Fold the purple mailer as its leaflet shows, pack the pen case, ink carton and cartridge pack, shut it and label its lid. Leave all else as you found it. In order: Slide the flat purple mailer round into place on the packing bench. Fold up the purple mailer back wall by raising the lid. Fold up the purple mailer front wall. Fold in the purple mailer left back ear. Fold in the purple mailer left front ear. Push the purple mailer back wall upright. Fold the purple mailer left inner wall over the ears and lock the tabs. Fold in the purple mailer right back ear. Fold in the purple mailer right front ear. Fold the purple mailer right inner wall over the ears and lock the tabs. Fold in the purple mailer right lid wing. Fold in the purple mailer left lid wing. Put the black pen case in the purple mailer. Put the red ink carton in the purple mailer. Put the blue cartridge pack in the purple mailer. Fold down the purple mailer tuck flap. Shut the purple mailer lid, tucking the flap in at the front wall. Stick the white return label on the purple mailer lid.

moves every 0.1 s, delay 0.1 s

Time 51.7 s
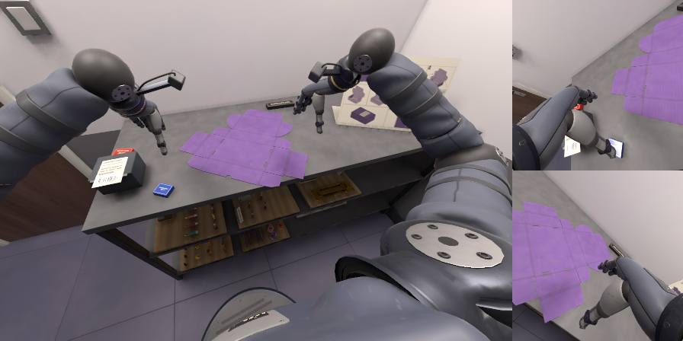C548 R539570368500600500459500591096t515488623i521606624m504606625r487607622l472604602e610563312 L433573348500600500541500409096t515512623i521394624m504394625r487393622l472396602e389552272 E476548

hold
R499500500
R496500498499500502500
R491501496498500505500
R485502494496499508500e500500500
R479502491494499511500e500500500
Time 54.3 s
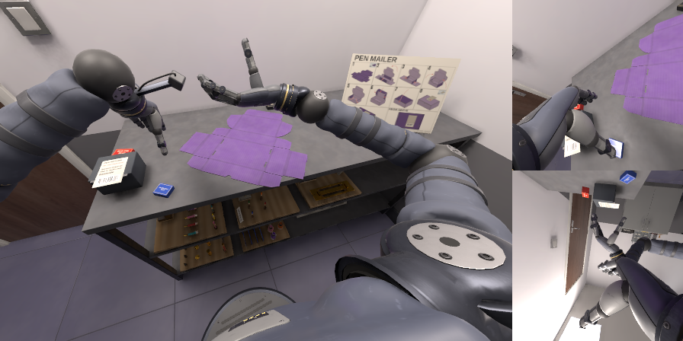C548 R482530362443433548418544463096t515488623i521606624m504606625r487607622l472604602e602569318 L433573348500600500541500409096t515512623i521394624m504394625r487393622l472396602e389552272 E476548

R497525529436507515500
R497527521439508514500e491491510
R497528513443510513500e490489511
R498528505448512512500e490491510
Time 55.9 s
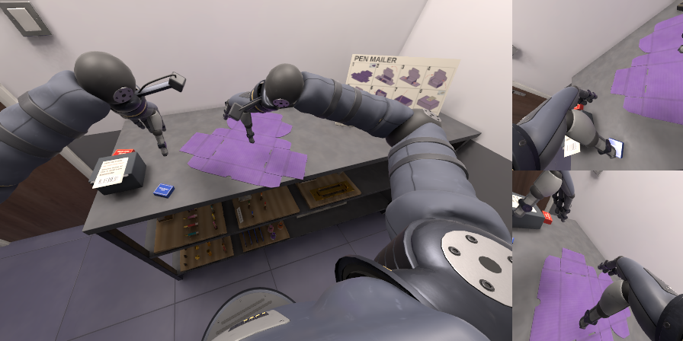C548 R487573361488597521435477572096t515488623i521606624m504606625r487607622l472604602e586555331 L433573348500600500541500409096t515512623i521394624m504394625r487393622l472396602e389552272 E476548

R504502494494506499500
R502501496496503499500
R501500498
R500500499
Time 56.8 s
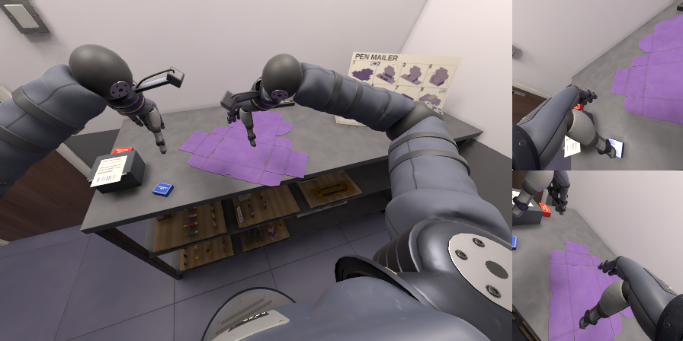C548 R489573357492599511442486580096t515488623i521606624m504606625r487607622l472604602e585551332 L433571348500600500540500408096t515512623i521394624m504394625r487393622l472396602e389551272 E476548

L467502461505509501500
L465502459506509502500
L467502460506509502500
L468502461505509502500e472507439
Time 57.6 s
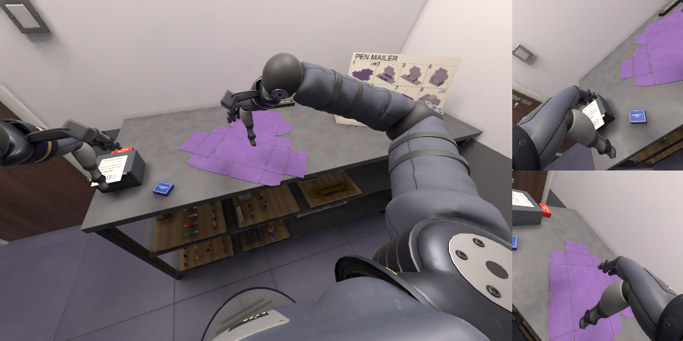C548 R489572358492599511442486580096t515488623i521606624m504606625r487607622l472604602e585551332 L411573323497599514521514403096t515512623i521394624m504394625r487393622l472396602e367557237 E476548

L501499501500500500500
L500499499
R500499500 L500499499
R500496500e500495500 L500496500e500495500
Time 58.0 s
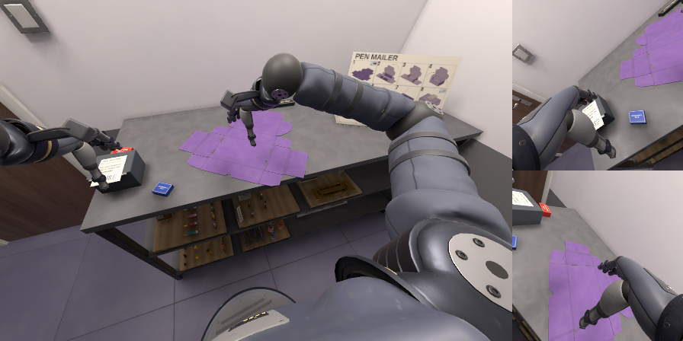C548 R489572358492599511442486580096t515488623i521606624m504606625r487607622l472604602e585551332 L411572323497599514521514403096t515512623i521394624m504394625r487393622l472396602e367557237 E476548

R500489500e500489500 L500489501e500489500
R500483500e500483500 L500483500e500483500
R500478499e500479500 L500478499e500480500
R500474500e499477500 L500474499e501476502
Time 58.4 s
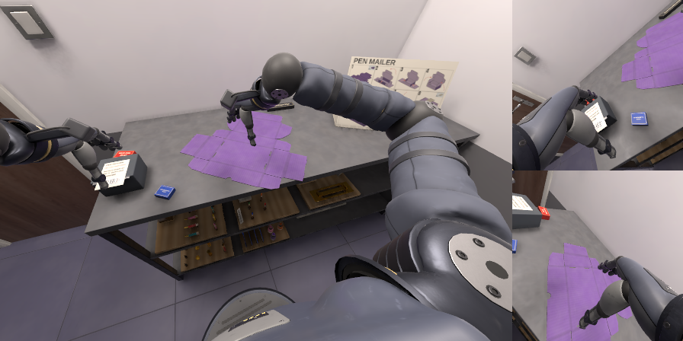C548 R489572358492599511441486580096t515488623i521606624m504606625r487607622l472604602e585552332 L411572323497599513521514403096t515512623i521394624m504394625r487393622l472396602e367558237 E476548

R500475500e499478500 L500476500e500477500
R500478500e500479500 L500478500e500478500
R500479500e500479500 L500479500e500479500
R500479500e500479500 L500479500e500480500
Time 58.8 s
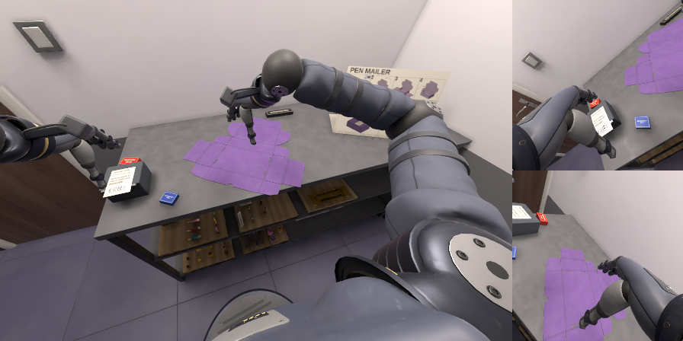C548 R489571358492599511442486580096t515488623i521606624m504606625r487607622l472604602e585552332 L411571323497599513521514403096t515512623i521394624m504394625r487393622l472396602e367558237 E476548

R500478500e500478500 L500478500e500479500
R500478500e501478500 L500478500e500478500
R500479500e500478500 L500478500e500478500
R500479500e501478500 L500479499e500478499
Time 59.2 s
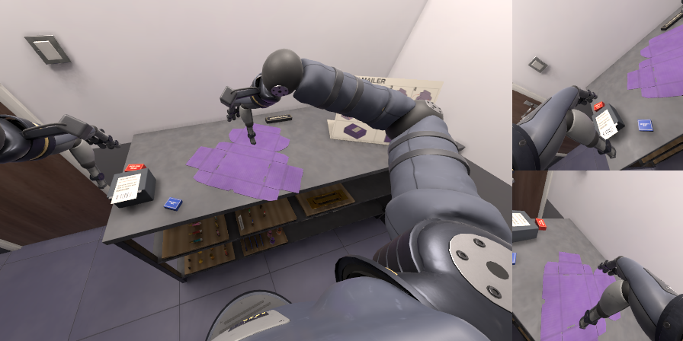C548 R489571358492599511441486580096t515488623i521606624m504606625r487607622l472604602e585552332 L411571323497599513521514403096t515512623i521394624m504394625r487393622l472396602e367558237 E476548

R500478499e500478500 L500478499e500477499
R500477499e500478500 L500478500e500478500
R500480500e501479500 L500480500e500479500
R500486500e501482499 L500486500e500483499
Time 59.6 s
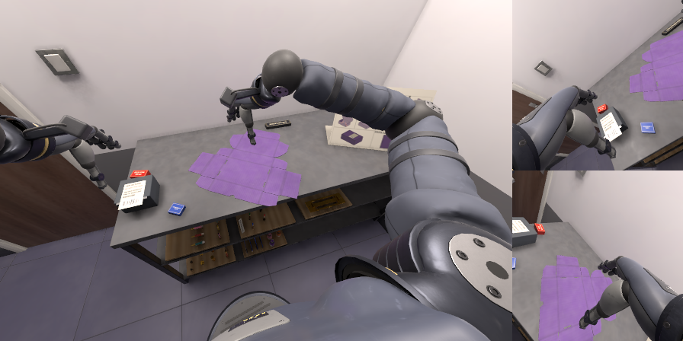C548 R489571358492599511442486580096t515488623i521606624m504606625r487607622l472604602e585552332 L411571323497599514521514403096t515512623i521394624m504394625r487393622l472396602e367558237 E476548

R501492500e501489499 L500492500e500489499
hold
R500500500
hold
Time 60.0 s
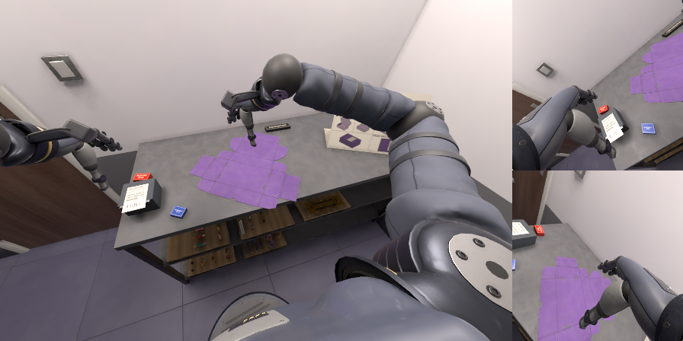C548 R489573358492599511442486580096t515488623i521606624m504606625r487607622l472604602e585551332 L411573323497599513521514403096t515512623i521394624m504394625r487393622l472396602e366557236 E476548

hold
hold
B500500498
B500500493
B500500485
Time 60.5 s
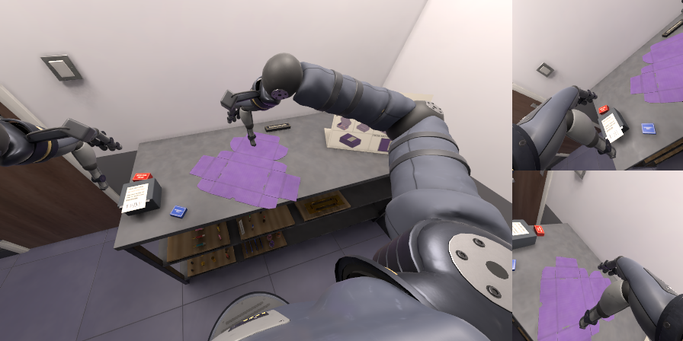C548 R489572358492599511442486580096t515488623i521606624m504606625r487607622l472604602e585551332 L411572323497599513521514403096t515512623i521394624m504394625r487393622l472396602e367557236 E476548

B500500476
B500500468
R502500500 L502499501 B500500461
B500500454
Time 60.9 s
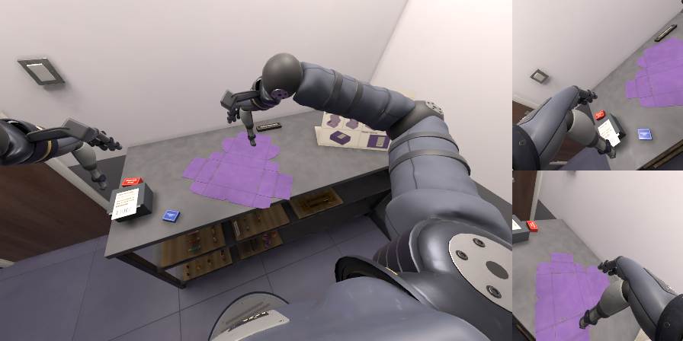C548 R489572358492599511442486580096t515488623i521606624m504606625r487607622l472604602e585551332 L411572323497599514521514403096t515512623i521394624m504394625r487393622l472396602e367557236 E476548

L501500500 B500500447
R501499500 B500500442
L501500500 B500500436
B500500431
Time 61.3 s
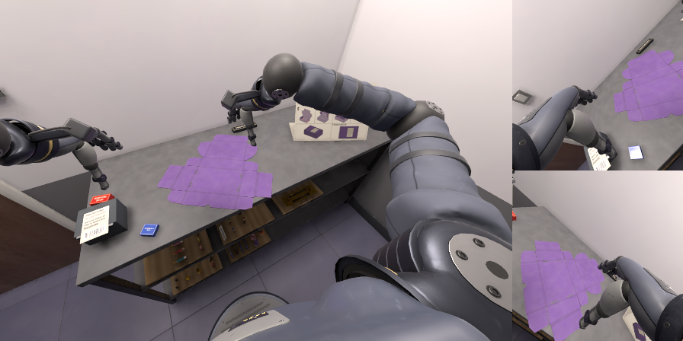C548 R489572358492599511441486580096t515488623i521606624m504606625r487607622l472604602e586551332 L411573323497599513521514403096t515512623i521394624m504394625r487393622l472396602e367557237 E476548

R501500500500501500500 B500500427
B500500424
B500500421
B500500419
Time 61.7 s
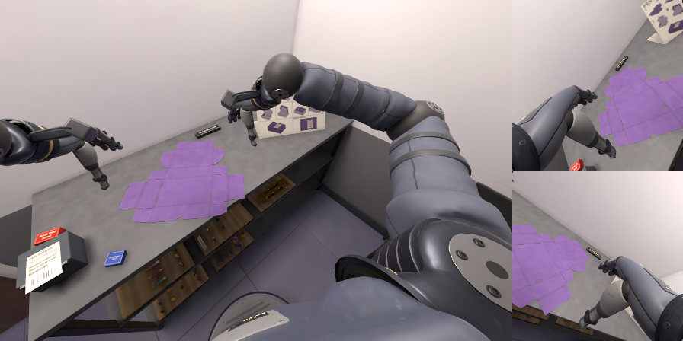C548 R489573358492599511442486580096t515488623i521606624m504606625r487607622l472604602e589551329 L412573323497599513521514403096t515512623i521394624m504394625r487393622l472396602e367557241 E476548

L501499500 B500500417
B500500417
R501500500 B500500417
B500500419
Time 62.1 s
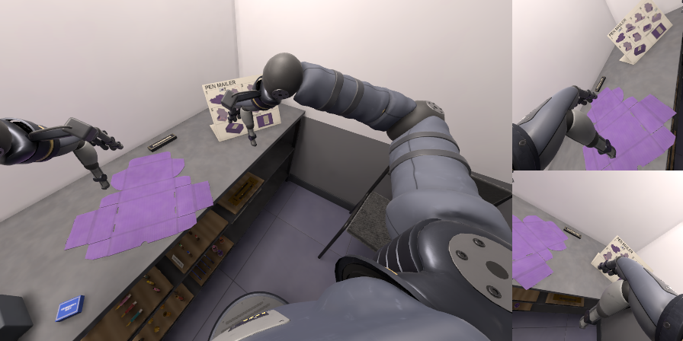C548 R489572358492599511442486580096t515488623i521606624m504606625r487607622l472604602e585551332 L412572323497599513521514403096t515512623i521394624m504394625r487393622l472396602e367557237 E476548

B500500420
R500499499 B500500423
B500500426
B500500431
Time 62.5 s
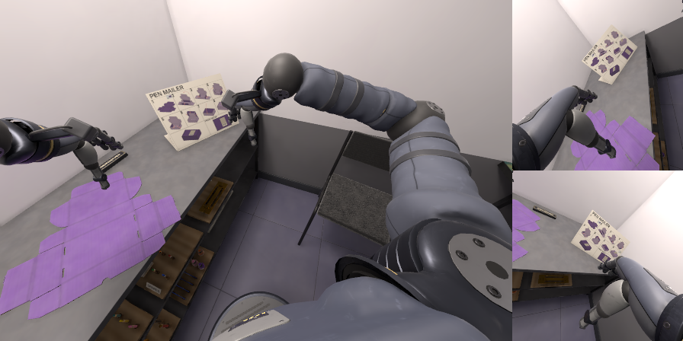C548 R489573358492599511442486580096t515488623i521606624m504606625r487607622l472604602e585551332 L412572323497599513521514403096t515512623i521394624m504394625r487393622l472396602e367557237 E476548

L499500499 B500500436
B500500442
B500500447
R499500500 B500500454
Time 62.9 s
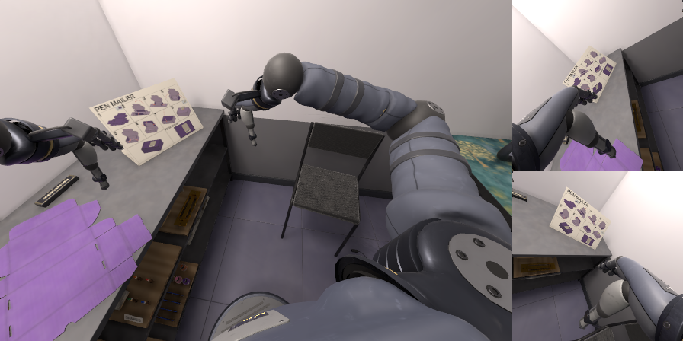C548 R489572358492599511442486580096t515488623i521606624m504606625r487607622l472604602e585551332 L411572323497599513521514403096t515512623i521394624m504394625r487393622l472396602e367557237 E476548

R499500500 B500500461
B500500469
R499500499 L499500499 B500500476
B500500484
